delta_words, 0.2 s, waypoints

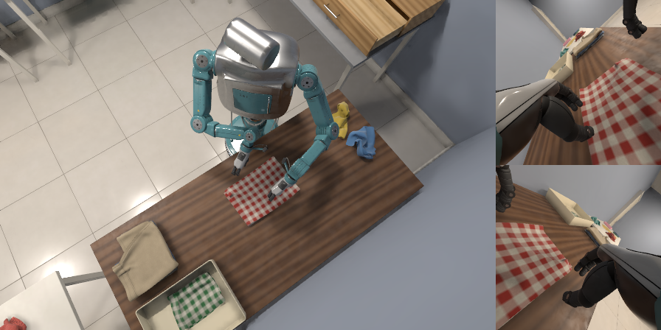R -34 1378 396, -5 99 -15, -58 -14 -80, 46, tips 15 16 124, 21 78 125, 4 77 125. L 143 1384 268, -10 99 -12, 70 15 70, 46, tips 15 -16 124, 21 -77 126, 5 -77 125. Base. Camera 1487, 0 96 29, 100 0 0

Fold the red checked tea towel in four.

R right 22 near 5 tipaway 3 cw 5t500499500i500501500m500500500 L near 17 tipaway 2 cw 3 tipright 1t500500500 B500500500
